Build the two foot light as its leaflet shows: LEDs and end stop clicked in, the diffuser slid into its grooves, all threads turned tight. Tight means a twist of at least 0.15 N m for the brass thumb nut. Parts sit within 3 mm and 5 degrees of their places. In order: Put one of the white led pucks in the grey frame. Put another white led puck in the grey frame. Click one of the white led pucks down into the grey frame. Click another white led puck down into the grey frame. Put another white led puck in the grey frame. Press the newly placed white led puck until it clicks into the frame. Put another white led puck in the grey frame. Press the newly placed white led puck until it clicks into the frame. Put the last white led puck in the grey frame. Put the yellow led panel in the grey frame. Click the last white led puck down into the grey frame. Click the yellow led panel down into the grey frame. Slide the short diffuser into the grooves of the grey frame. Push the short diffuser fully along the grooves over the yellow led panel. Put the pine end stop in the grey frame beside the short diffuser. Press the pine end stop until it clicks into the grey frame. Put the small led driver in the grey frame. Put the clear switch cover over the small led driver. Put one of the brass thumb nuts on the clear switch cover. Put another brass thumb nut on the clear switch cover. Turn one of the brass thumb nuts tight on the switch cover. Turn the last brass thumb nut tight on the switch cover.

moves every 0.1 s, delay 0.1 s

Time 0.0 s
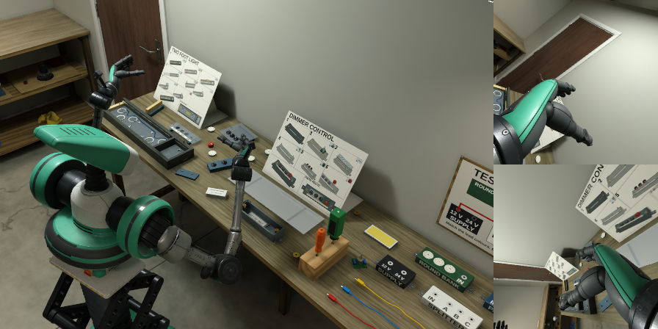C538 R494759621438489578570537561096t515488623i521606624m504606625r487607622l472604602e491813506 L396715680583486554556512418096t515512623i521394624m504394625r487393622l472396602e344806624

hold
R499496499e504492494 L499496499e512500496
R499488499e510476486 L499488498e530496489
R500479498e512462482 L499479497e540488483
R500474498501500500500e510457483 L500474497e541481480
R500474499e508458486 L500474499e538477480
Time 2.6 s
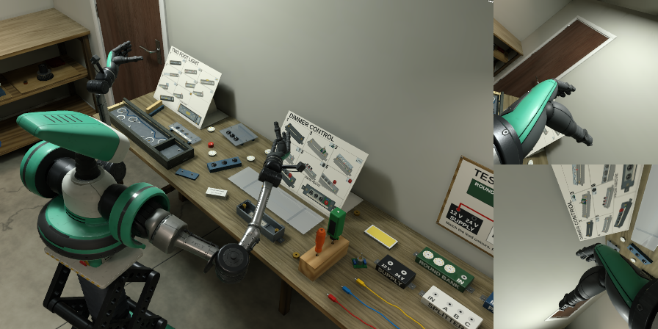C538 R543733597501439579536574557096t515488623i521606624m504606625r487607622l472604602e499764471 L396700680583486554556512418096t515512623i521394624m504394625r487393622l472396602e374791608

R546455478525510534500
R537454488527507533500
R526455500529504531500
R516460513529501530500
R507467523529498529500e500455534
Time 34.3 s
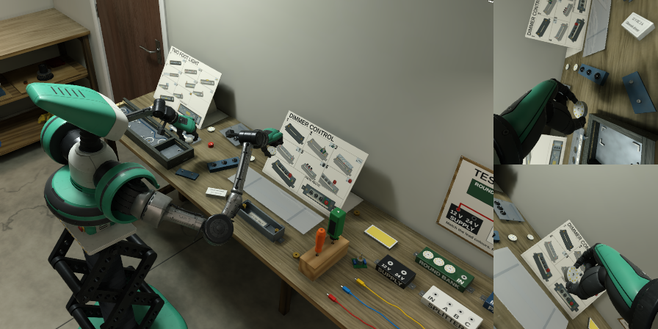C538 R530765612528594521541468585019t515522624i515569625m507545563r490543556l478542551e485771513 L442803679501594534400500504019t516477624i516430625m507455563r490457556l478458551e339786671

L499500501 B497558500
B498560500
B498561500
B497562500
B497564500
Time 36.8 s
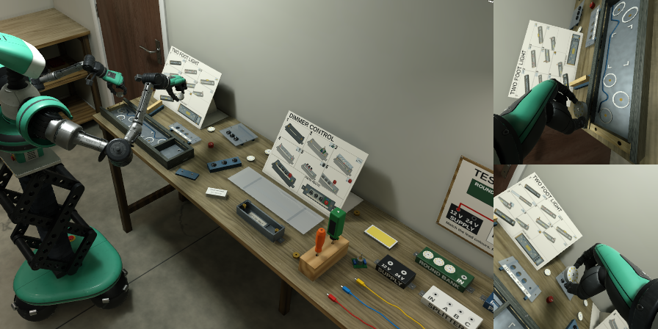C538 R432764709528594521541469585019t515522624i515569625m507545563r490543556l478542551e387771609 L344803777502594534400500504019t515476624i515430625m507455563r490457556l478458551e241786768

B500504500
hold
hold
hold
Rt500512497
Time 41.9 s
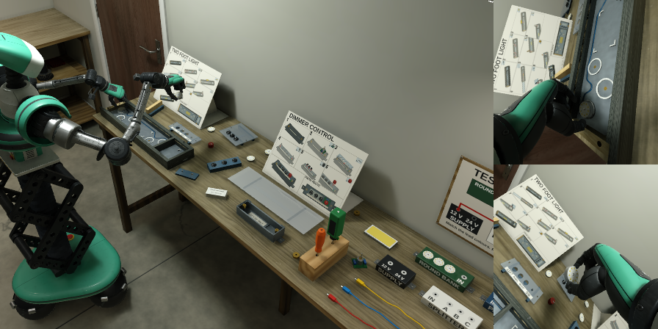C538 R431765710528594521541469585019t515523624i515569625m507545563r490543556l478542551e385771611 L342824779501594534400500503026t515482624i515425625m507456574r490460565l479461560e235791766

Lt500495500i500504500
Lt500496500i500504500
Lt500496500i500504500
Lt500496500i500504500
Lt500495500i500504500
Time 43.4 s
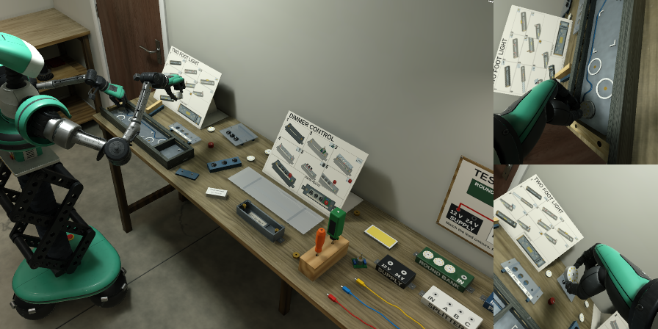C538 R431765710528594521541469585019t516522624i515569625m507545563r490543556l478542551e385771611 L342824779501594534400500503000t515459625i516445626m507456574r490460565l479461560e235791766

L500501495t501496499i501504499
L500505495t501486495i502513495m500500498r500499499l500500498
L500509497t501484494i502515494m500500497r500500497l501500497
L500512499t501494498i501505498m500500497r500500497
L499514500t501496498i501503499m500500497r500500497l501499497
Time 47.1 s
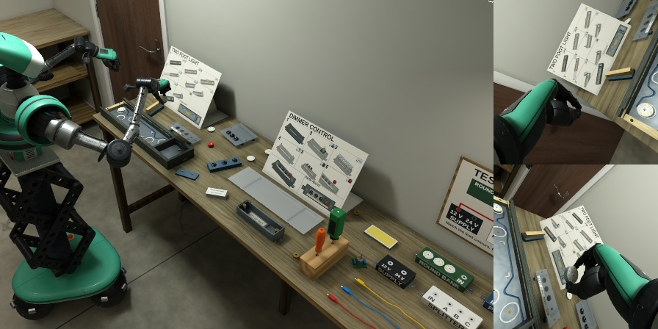C538 R409779725524594525500474597019t515522624i515569625m507545563r490543556l478542551e383777616 L337781801515595529405522478000t513457623i518447626m506456568r490459560l478459555e234780772

R470520521498482497500 L494466526497492493500
R471520521498482497500 L496476518498494495500
R471520520498483497500 L498487509499497497500
R471520520498483497500 L499495503
R470520520498483497500t499512497
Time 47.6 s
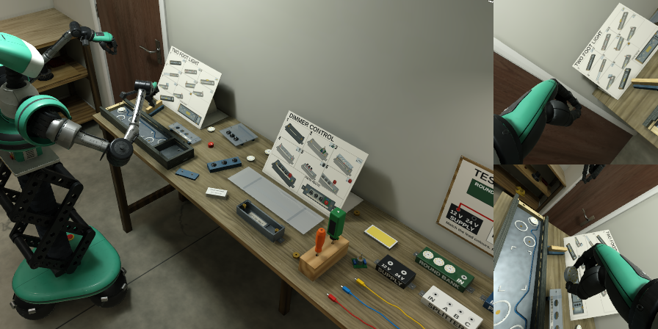C538 R393791736520594528468479592019t515522624i515569625m507545563r490543556l478542551e382782625 L335765813523594526411531466000t513457623i518447626m506456568r490459560l478459555e236775774

R471520521498483497500
R470520521497483497500
R470520521497483496500
R471519520497483495500
R471519520497484494500
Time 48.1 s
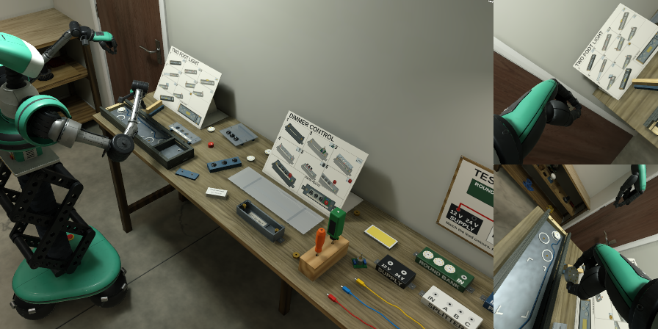C538 R377802747517594530439486578019t514523624i515569625m507545563r490543556l478542551e379785637 L335765813523594526411531466000t513457623i518447626m506456568r490459560l478459555e236775774

R471519520497485494500t502512498
R472519519497485494500
R477515516497487495500
R483510512498491497500
R491505506499495498500
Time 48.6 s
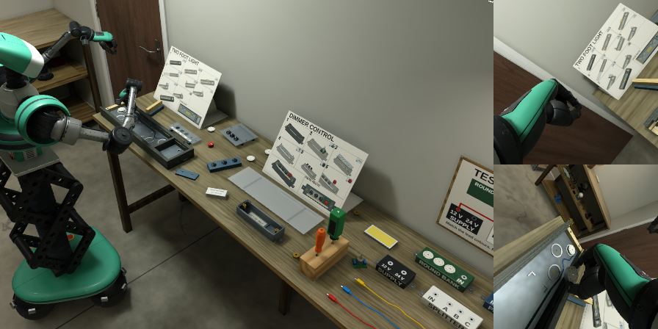C538 R362812758518594529419498558019t515522624i515569625m507545563r490543556l478542551e374785651 L334765813523594526411531466000t513457623i518447626m506456568r490459560l478459555e236775774

R497502501
hold
hold
hold
hold
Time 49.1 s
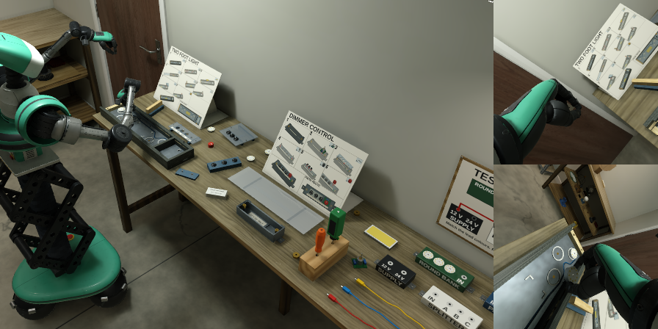C538 R360813759519594529416500555019t515523624i515569625m507545563r490543556l478542551e373785654 L335765813523594526411531466000t513457623i518447626m506456568r490459560l478459555e236775774

R503509501
R505518501
R504524500
R501525500500501500500
R500521500 Lt502498499
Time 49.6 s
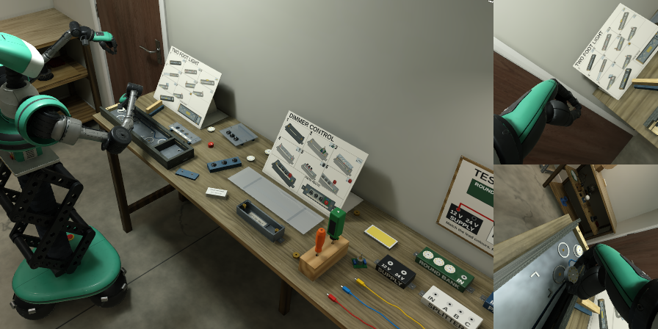C538 R361821759519594529416500555019t515523624i515569625m507545563r490543556l478542551e372787653 L335765813523594526411531466000t513457623i518447626m506456568r490459560l478459555e236775774

R500515500
R500507500 Li500501499
hold
hold
hold
Li500502500
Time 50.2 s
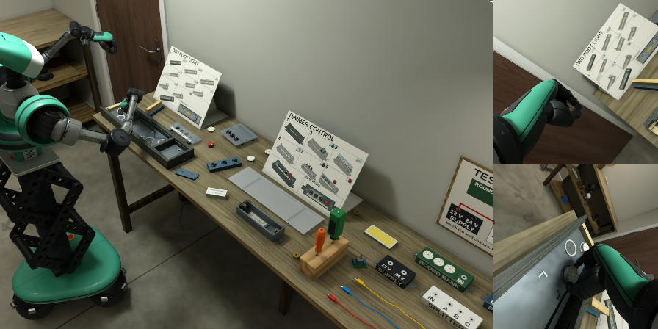C538 R361827759519594529417500555019t515523624i515569625m507545563r490543556l478542551e371790652 L335765813523594526411531466000t513457623i518447625m506456568r490459560l478459555e236775774

Lt501505501i499497502m500500506r500501506l501502505
R500500500 Li499498501
Lt502496498i501506497m500500503r500500503l500501502
Lt502483493i503518491m500500498r500499498l500499498
R499501500500499500500 Lt504474488i505525486m500500497r500500497l501500497
R499502500 Lt502484493i499515492m500500497r500500497l501499497
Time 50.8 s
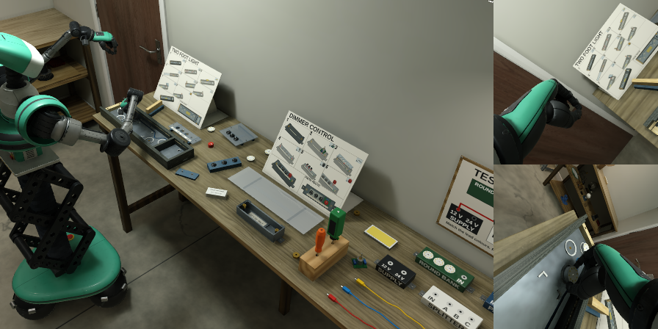C538 R361827759519594529417500555019t515523624i515569625m507545563r490543556l478542551e371790652 L335765813523594526411531466000t514458622i521450624m506456572r490459565l479461558e236775774

R499504500 Lt503499500i498501500m500500497r499500497
R499504500 Lt505509503i500491504m500500497r499500497l500500498
Lm500500497r500500497l500500498
Lt505507502i500493503m500500497r500499498l500499498
R500502500 Lt504506502m500500499l500499500
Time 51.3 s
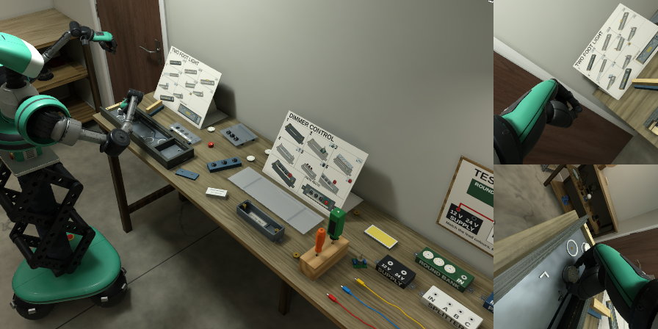C538 R361828760519594529416500555019t514522624i515569625m507545563r490543556l478542551e370790653 L334765813523594526411531466000t509453620i519454623m506456567r490460560l479460554e236775774

Lm500500501r500499500
Lr500500501
hold
Rt503512498 Lt502491497i502509496m500500501r500500501l500501501
Lt503481492i503519490m501500500r500499500
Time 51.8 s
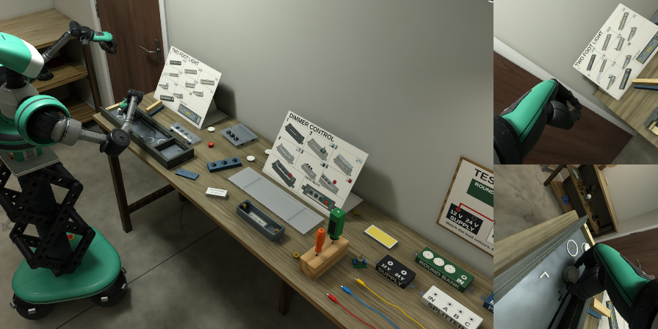C538 R361828760519594529416500555019t514522624i515569625m507545563r490543556l478542551e370790653 L334765813523594526411531466000t512459621i519448625m506456567r490459560l478459554e236775774

Rt502509498i501492498 Lt504478490i503522488m500500498r500499498l500499499
Rt500503500i500497500 Lt504488494i502514493m500500497l501499498
Rt500499500i500501500 Lt505497499i503503499m500500497r500499497l501499498
Rt500499500i500501500 Lt504506502i502495503m500500497l500499498
Rt500498500i500502500 Lm500499499
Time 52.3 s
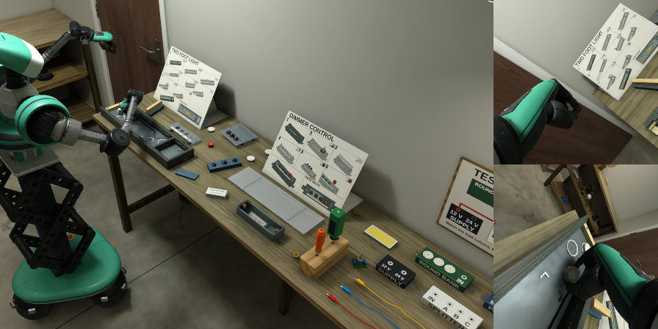C538 R361828760519594529416500555022t514521624i514570625m507545563r490543556l478542551e370790653 L334765813523594526411531466000t509456620i518450624m507456564r490457557l479459552e236775774

Rt500498500i500502500 Li501497501m500500501r500500501l500500501
Rt500496500i500504500 Lt502497499i501504498m500500503r500501503l501501502
Lt503485495i502515493
Rt501496500 Lt504476489i503523487m500500501r499500500
Rt501497500i501502500 Lt503483492i499516491m500499497r499499497l500499498
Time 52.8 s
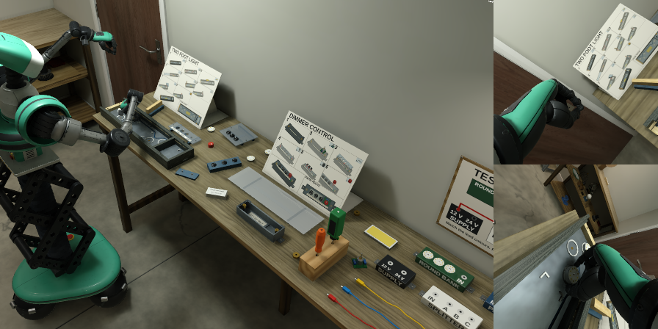C538 R361828760519594529416500555026t514518624i514574625m507545563r490543556l478542551e370790653 L334765813523594526411531466000t513452619i524455622m507456566r490458559l479459553e236775774

R500499500 Lt502499500i499500500m500500497
R500495500t501498500 Lt504508504i501492505m500500497
R500490500t501500500i500501500 Lt504510504i501489506m500500498r500499498l500500499
R500487500t500502500m500499504r500498504l500499503e505493500 Lm500500501r500500501l500501501
R500488499m500498507r500499503 Lm500500504r500501502l501501502
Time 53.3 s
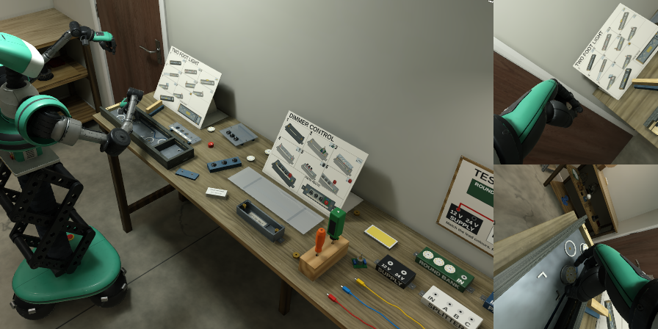C538 R361826760519594529416500555029t515516624i515576625m507545563r490543556l478542551e371790653 L335765813523594526411531466000t509451619i520454624m507455562r490457556l478458551e236775774

R500493499t500502500m500498507r500498507l501498506 Lt503507502m500501504r500501503l501501503
R500497500m500500506r500499505l500499503 Li501494502m500501503r500501502
Rm500500504r500500504l500500503 Lt503506502i501494502r500500502
Rm500500503r500500502l500500502 Lt502503501m500500501r500500501
Rr500500502 Lt502492497i501509496m500500501l500500501
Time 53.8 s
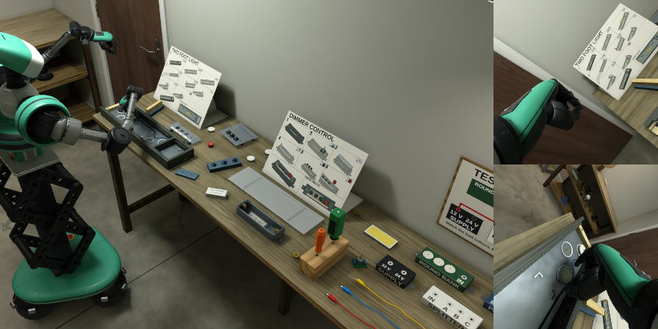C538 R361823760519594529416500555026t515518624i515576625m507543573r490541564l478540557e372788653 L335765813523594526411531466000t512458621i521448626m507456567r490458560l479459554e236775774

Lt503481493i502520490m500499500l501500500
Rr500499501l501500501 Lt504478491i502522488m500499498r500500498l500500498
Lt504488495i502513493m500500497r500499497
Rt500502500i500498500r500500501l501499501 Lt505499500i503499501m500500497l500499498
Rt500504500i500496500 Lt504510503i501487506m500500497r500499497l500499498
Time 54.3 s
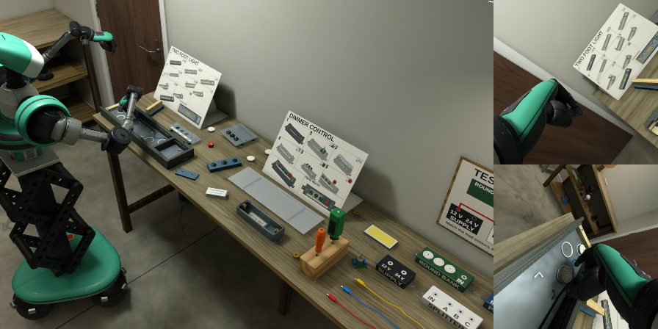C538 R361823760519594529416500555026t515518624i515576625m507543574r490540566l479540559e372788653 L335765813523594526411531466000t508449618i519460620m507456565r490458558l478459553e236775774

Rt500504500i500496500 Lt504509503m500499499r500500499
Rt500504500i500496500 Li501492504m500500501r500500501l501500501
Rt500503500i500496500 Lm500501503r500501503l501501502
Rt500503500i500496500 Lm500501503l501501503
Rt500503500i500496500 Lt502491498i501510496m500500503r500501502
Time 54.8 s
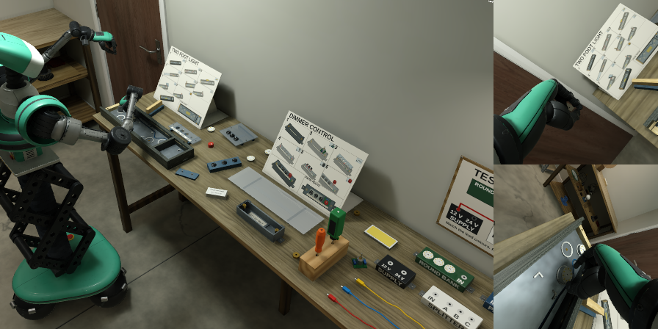C538 R361823760519594529416500555018t515523624i515570625m507543574r490540566l479539559e372788653 L335765813523594526411531466000t512458621i521448626m507456565r490458558l479459553e236775774

Rt500504500i500496500 Lt503481493i502520490m500500501
Rt500504500i500495500 Lt504478490i503522487m500499498r500499498l500499499
Rt500504500i500495500 Lt504488495i502513493m500500497r500499497l500500498
Rt500504500i501495500 Lt505500500i503498501m500500497l500499498
Rt500504500i501495500 Lt504509504i501487507m500500497r500499498l500499498
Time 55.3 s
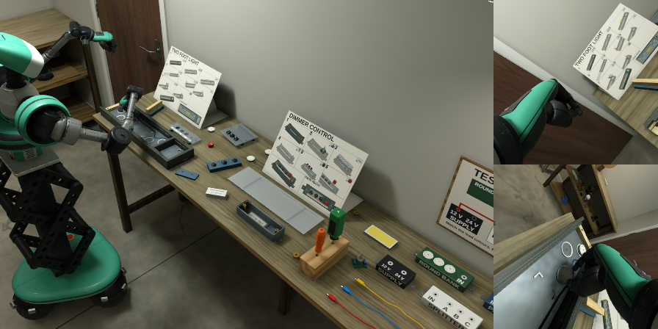C538 R361823760519594529416500555009t515529624i515563625m507543574r490540566l479539559e372788653 L335765813523594526411531466000t509449618i519461620m507456565r490458558l479459553e236775774

Rt500504500i501495500 Lt504508503m500499499
Rt500504500i500495500 Lt503507503m500500502r500500501l500501501
Rt500504500i500495500 Lt502504502i501496501m500501503r500501502l501501502
Rt499504500i500495500 Lm500501503r500501503l501501503
Rt500504500i501495500 Lm500500502
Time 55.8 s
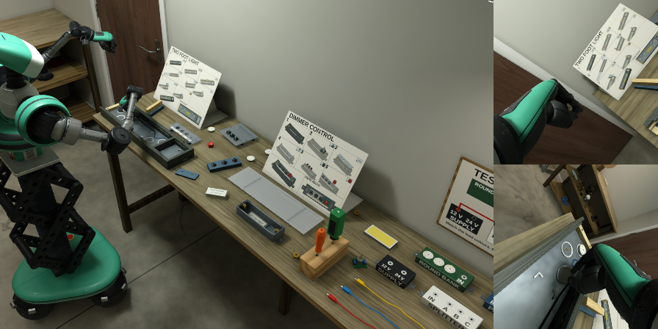C538 R361823760519594529416500555000t515535624i516555626m507543574r490540566l479539559e372788653 L335765813523594526411531466000t509454620i520454624m507456565r490458558l479459553e236775774

Rt500504500 Lm500500502
Rt500504500
Rt500504500 Lr500501501
R500500499t500501499i500497499
R499502498t500508497i501490497m500500499r500500499l500500499
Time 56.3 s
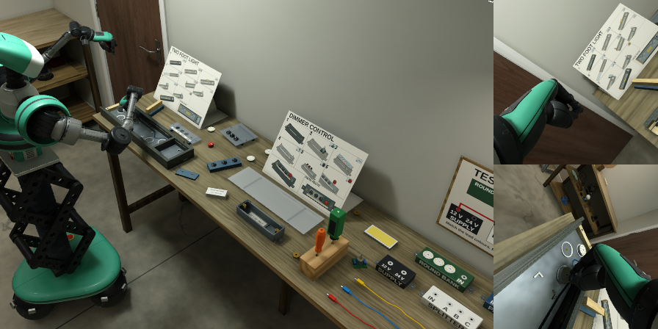C538 R361823760519594529416500555000t515540625i517552626m507543574r490540566l479539559e372788653 L335765813523594526411531466000t509454620i520455624m507456568r490459560l479459554e236775774

R499505496t500505498i501494498m500500497r500500497l500500498
R499509497m500500497l500500497 Li501494502
R500511499m500500497r500500497 Lt502503501
R500514499t501504499m500500498r500500497l500501498
R501518499t502514495i502487495r500501498
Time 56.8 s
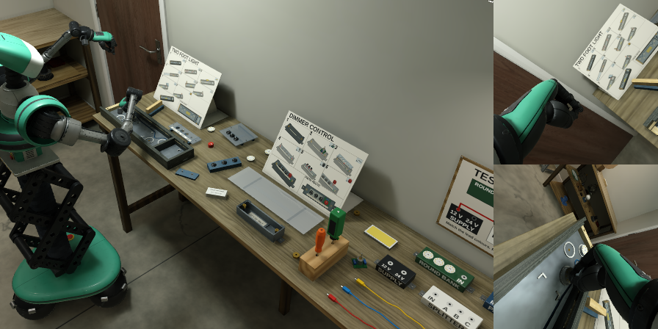C538 R361825759519594530416499555000t515539624i517550625m507543570r490540563l479539556e372789652 L334765813523594526411531466000t509454620i521454624m507456568r490459561l479459554e236775774

R501522500t503524490i504477489m500501498r500501498l500501498
R501526500t504529487i505473486m500500497r500500497l500501498 Li501496501
Rt503520493i503483493m500500497r500500497l500501498
Rt504517494i502488494m500501498r499501498 Lt502501500
R502517498t505516495i502490496m500501499
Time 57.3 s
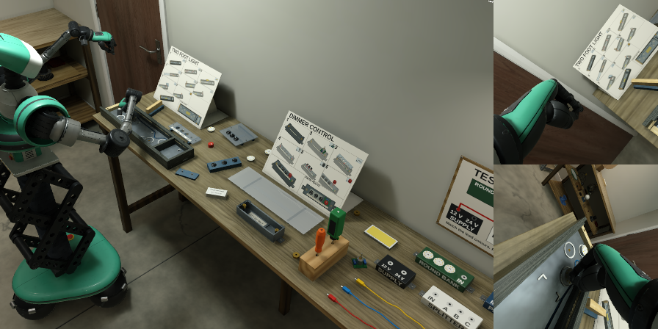C538 R360825759519593531416499555000t512540624i518546624m507544566r490541559l478541553e371790651 L334765812523594527411531466000t509456620i521454624m507456568r490459561l479459554e236775774

R502509498r500501500
R501502496t504516495i500492496m500500501r500500501l501500501
R501496496t503512497i499494498
R500495497t503513496i499491496m500499502r500500502l500499501 Li500496501
R500496499t505529486i504473485m500500499r500500499l500500499
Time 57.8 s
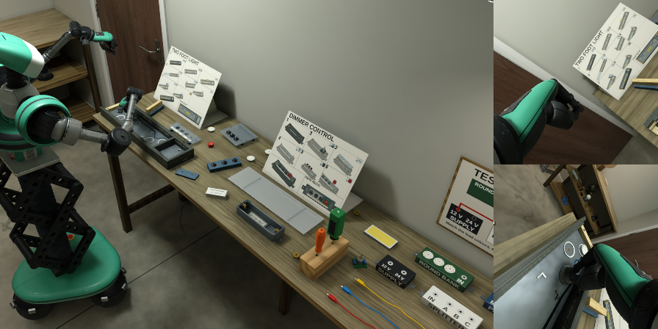C538 R361824759519594529416500555000t513541624i518550625m507544567r490542559l479541554e372789652 L335765813523594526411531466000t510456620i521454624m507456568r490459561l479459554e236776774

Rm500500498r500501498
Rm500500497r500501497l500501498
R500498500m500501498l500501498
R500487500t507519492i504481491m500500497r500501498l500501498
R500474500t505510496i502490496m500500497r500501498l500501498
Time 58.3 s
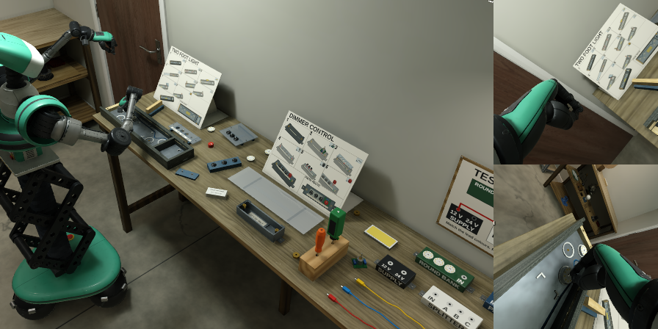C538 R361823758519594528416500555000t510543623i517549625m507545564r490542557l478542552e372789652 L335765813523594526411531466000t509456620i521454624m507456568r490459561l479459554e236775774

R500469500t504501499i501499499m500501497r500501498l500501498
R500472499m500501501r499500500l501500501
R500483499t503502499m500500504r500499503l501499503 Li501495501
Ri501497500m500499505r500499504l501498503
Rm500499504r500499503l501498503
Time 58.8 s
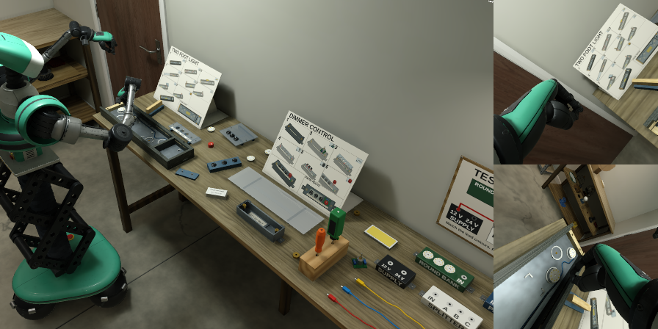C538 R361811758519594529416500555000t513541623i518551625m507545564r490542557l478542552e374784653 L334765813523594526411531466000t509456620i521454624m507456568r490459561l479459554e236775774

Rr500499502
hold
Rm500500501
hold
Rt501503499i500498499
R501499499 L501501499
R507494495501504502500 L508505492t501508502i500489503m500500502r499500501l500500501
R515489489502509504500 L516511484500501502500t501522503i499476505m500500505r500501503l501502503
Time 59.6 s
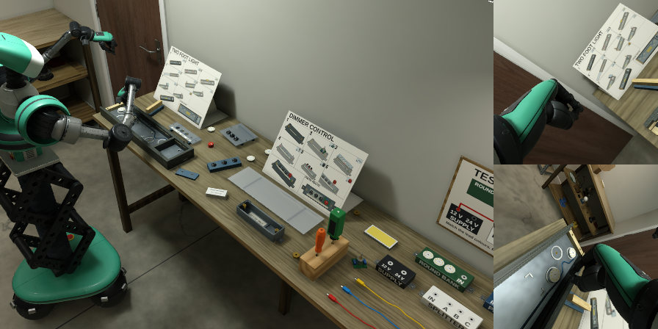C538 R361811758519594529417500555000t513541623i519551625m507544568r490541560l479540554e374784653 L335765813523594526411531466000t509456620i521454624m507456568r490459561l479459555e236775774

R524484483503513505500 L525517474501503503500t501529502i500466504m500500506r500502503l500502503
R529481479504516506500 L531520469501504503500t502523501i500473501r500501503l500501503
R531480478504517507500 L534522466500504503500t502512500i499485498r500500502
R531479478504518506500 L535523466500503503500t502504500i498493497
R531479478503518505500e508494471 L534523466501503503500i497498497r500499501l500500501
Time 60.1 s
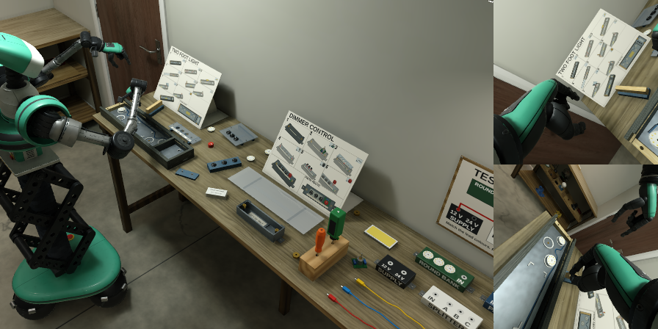C538 R375801749516594530435487575000t513541623i519551625m507544568r490541560l479540554e378785641 L350776798519595525408526471033t512487623i520422629m507456574r490460565l479461559e245779773

R531479477503518505500 L534523466501504503500t501500501i497499499
R532479477502519504500 L534523466501503506500t501499501r500500501
R532479477502519503500 L534523466502503509500t501499501i498500499
R531478478502519503500 L532520469504502513500
R531479478502519503500 L528518473506501515500i499500499
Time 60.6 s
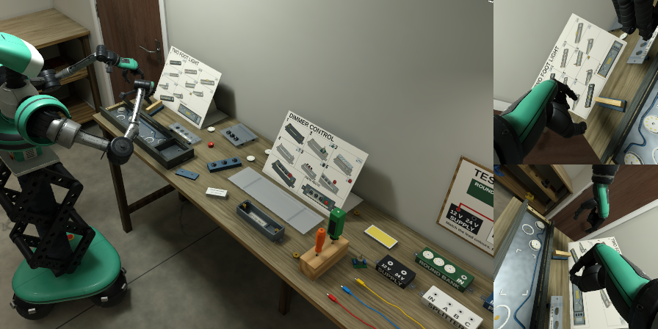C538 R392790737519594529466479592000t513541623i519551625m507544568r490541560l479540554e382782627 L368788780509596527404516477033t514486624i516420626m507456574r490460566l478461559e262782768

R531479478502519503500 L522513479506500513500t501499501
R531478478503518503500 L515509485504500509500
R530478478503518503500 L507504492502500505500t501500500
R530478478502519503500
R531478478502519502500
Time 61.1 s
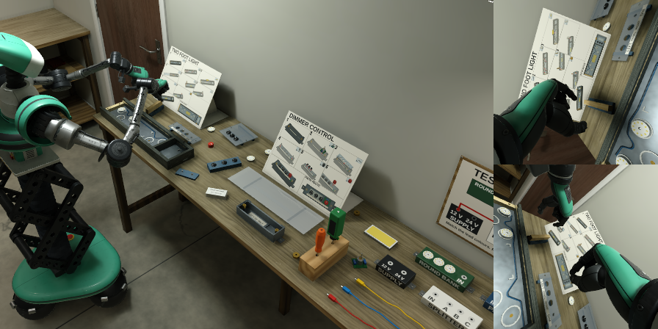C538 R410778725523594526500474596000t513541623i519551625m507544568r490541560l479540554e383777617 L376794772492594534403499478032t515486625i515420625m507456574r490460566l478461559e278778762

R531478478503519502500
R531479478503519502500
R530479478503518502500
R525482482503515502500
R519487487502511501500
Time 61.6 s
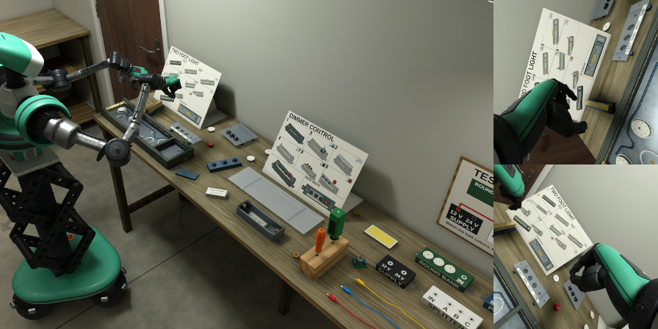C538 R426767713527594522534469589000t513541623i519551625m507544568r490541560l479540554e384772612 L376794772492594534403500478033t515486624i515420625m507456574r490460566l478461559e278778762

R510493493501506500500
R503497498500502500500
hold
hold
hold
B501498500
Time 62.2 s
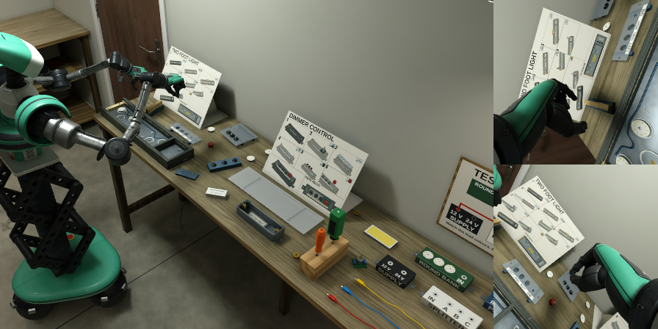C538 R430765711527594521541469586000t513541623i519551625m507544568r490541560l479540554e385771611 L376794773492594534403500478033t515486624i515420625m507456574r490460566l478461559e278778762

B504492500
B509482500
B514472499
R506503497 B519463498
B522456498
